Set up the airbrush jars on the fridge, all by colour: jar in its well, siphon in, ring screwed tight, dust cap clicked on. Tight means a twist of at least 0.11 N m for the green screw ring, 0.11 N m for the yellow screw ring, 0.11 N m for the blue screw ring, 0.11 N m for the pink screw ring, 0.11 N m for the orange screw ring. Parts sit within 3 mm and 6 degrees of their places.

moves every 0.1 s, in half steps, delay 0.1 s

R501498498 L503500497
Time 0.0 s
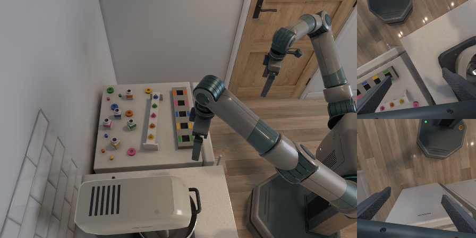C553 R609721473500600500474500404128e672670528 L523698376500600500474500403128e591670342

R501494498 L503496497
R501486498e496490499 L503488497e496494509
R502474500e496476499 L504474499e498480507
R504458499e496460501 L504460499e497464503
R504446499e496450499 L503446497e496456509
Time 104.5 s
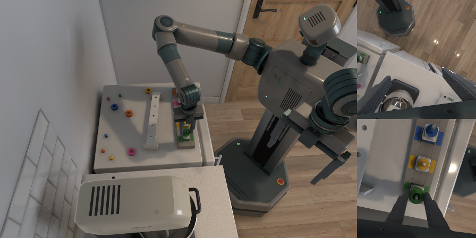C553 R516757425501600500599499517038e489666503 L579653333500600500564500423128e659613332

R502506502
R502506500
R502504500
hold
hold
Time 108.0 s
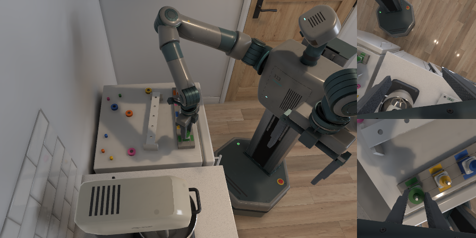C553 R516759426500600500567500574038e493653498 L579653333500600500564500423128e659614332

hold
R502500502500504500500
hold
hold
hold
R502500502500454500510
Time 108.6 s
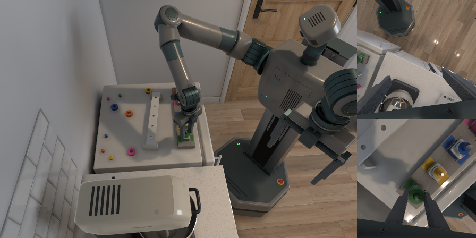C553 R516759426500600500577500564038e493652498 L579653333500600500564500423128e659613332

R502500502500408500508e490530504
R500500500500374500500e486544510
R500498500500362500500
R500498502500360500500
R502498502500360500500
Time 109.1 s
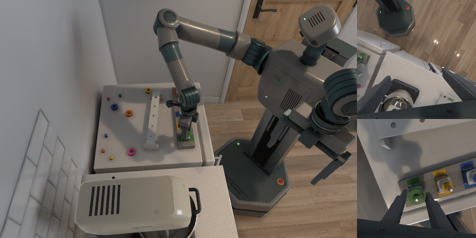C553 R516759426501600500515500599046e491659500 L579653333500600500564500423128e659614332

R502498502500360500500e496514498
R502498500500360500500
R502498500500358500500e496508500
R502498500498358500500
R500498502498360500500e498510502
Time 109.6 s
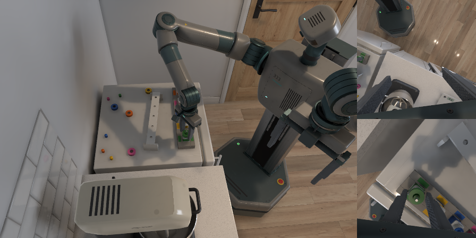C553 R516759426500600501423499563046e490661501 L579653333500600500564500423128e659613332

R500498502498360500500
R502498502500360500500
R502498500500360500500e498510498
R502498500500360500500
R502498500500358500500
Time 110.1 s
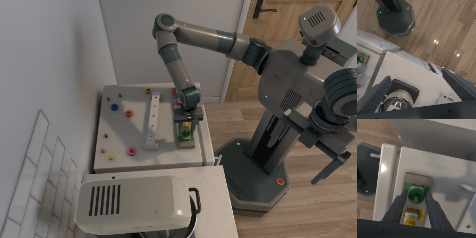C553 R515759426500600500406500466046e490664502 L579653333500600500564500423128e659614332

R502498500500358500500e498508498
R502498502500358500500
R502498502500360500500
R502498502500374500486e498510500
R502498502500448500500
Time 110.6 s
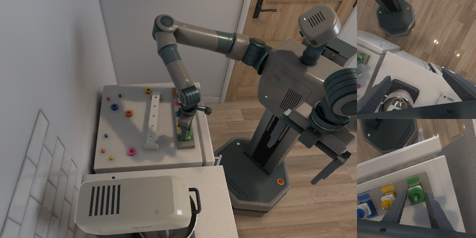C553 R516759426500600500482500402046e489666502 L579653333500600500564500423128e659613332

R502498500500532500500
R502500502500596500500e502494492
R502500500500620500500
R502500502500628500500
R500500502500628500500e502494494
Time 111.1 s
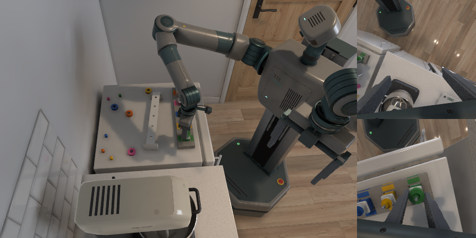C553 R516759426500600500442500419038e489665502 L579653333500600500564500423128e659613332

R500500502500628500500
R500500502500628500500
R500500502500630502500e502492492
R500500502500630502500
R500500500500628502500e502488490
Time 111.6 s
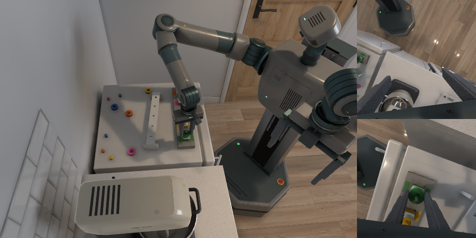C553 R516759426500600500400500490038e490663502 L579653333500600500564500423128e659614332

R500500500502628500500
R500500502502628500500
R500500502500628502500e502492494
R500500502500628502500
R500500502500628502500e504486490
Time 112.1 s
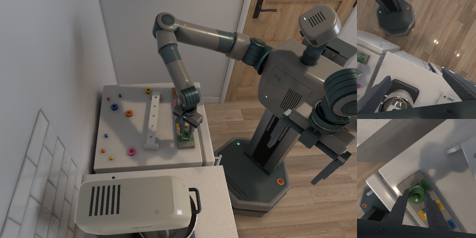C553 R516759426500600500441500581038e490661501 L579653333500600500564500423128e659613332

R500500502502630500500
R500500502502630500500
R500500502502630502500e502492492
R500500502502628502500e504488490
R502500502500628502500
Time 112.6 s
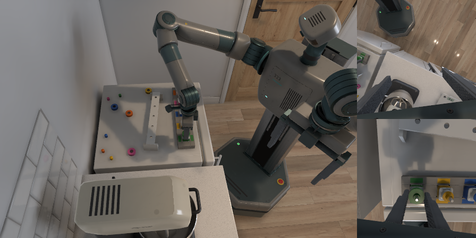C553 R516759426501600500523500597038e491659500 L579653333500600500564500423128e659613332

R502500502500622500500e504488492
R502500502500586500500
R502500502500546500500
hold
hold
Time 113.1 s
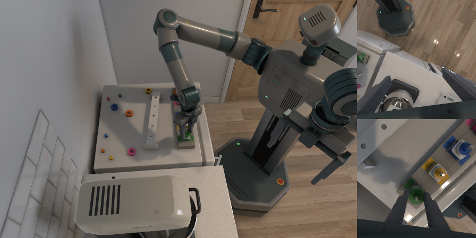C553 R516759426500600500578500562038e491657500 L579653333500600500564500423128e659613332

hold
hold
R500500502500454500510
R500500502500408500508
R500500500500374500500e496514498
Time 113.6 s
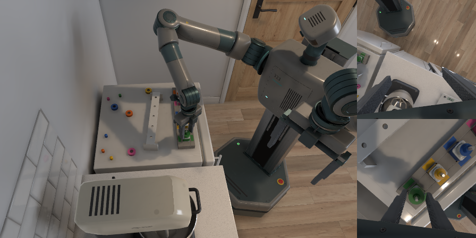C553 R516759426501600500555500583046e491658500 L579653333500600500564500423128e659613332

R502498500500362500500
R502496500500360500500
R502498500500360500500e496512498
R502498502500360500500
R502498502500360500500e498506498
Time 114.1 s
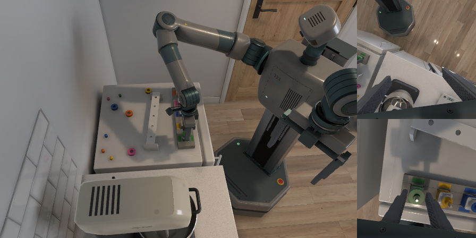C553 R516759426500600501457499590046e490660500 L579653333500600500564500423128e659613332

R502498502498358500500
R500498500498358500500
R500498500498360500500e498512500
R502498500500360500500
R502498502500360500500
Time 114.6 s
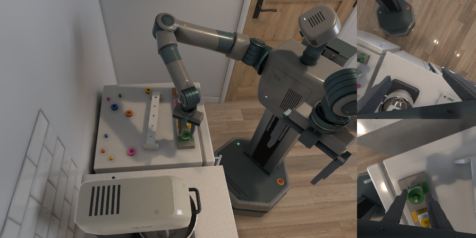C553 R515759426500600500400500509046e490662501 L579653333500600500564500423128e659613332

R502498502500358500500e498510500
R502498502500360500500
R502498500500360500500
R502498500500360500500e498508498
R502498500500358500500
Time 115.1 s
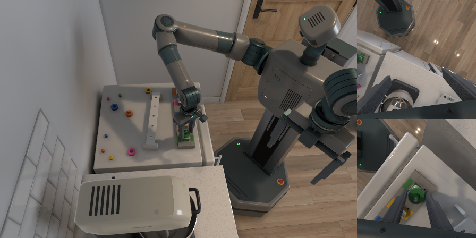C553 R516759426500600500433500425046e489665502 L579653333500600500564500423128e659614332

R502498502500358500500
R502500502500374500484e498508500
R502500502500452500500
R502498500500538500500
R502500500500604500500e500496496
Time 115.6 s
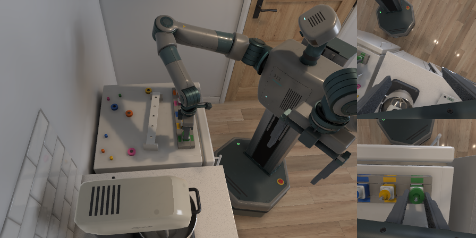C553 R516759426500600500487500401037e489666502 L579653333500600500564500423128e659613332

R502500500500630500500
R500500502500638500504e502492494
R500500502500638500500
R500500502500638500500
R502500502500638502500e502492492
